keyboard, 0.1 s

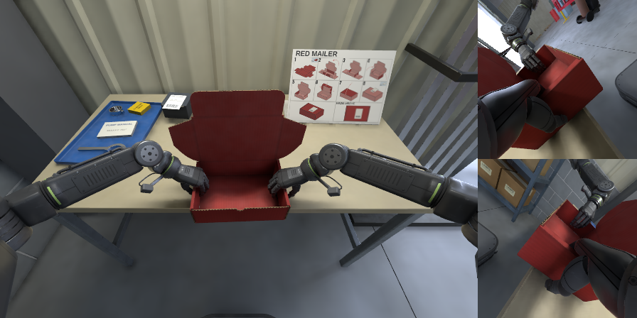R 135 532 336, -9 100 0, -100 -9 3, 30, tips 13 19 104, 18 61 105, 3 61 105, -11 61 102, -23 63 92. L -126 528 340, 8 100 1, -100 8 2, 4, tips 13 -28 104, 14 -45 105, 4 -44 105, -10 -45 101, -24 -43 92. Base. Head 0 47. Camera 1337, 0 73 68, 100 0 0

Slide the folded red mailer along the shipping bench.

R> x1 L> l1 x4 ring -1 -1 1
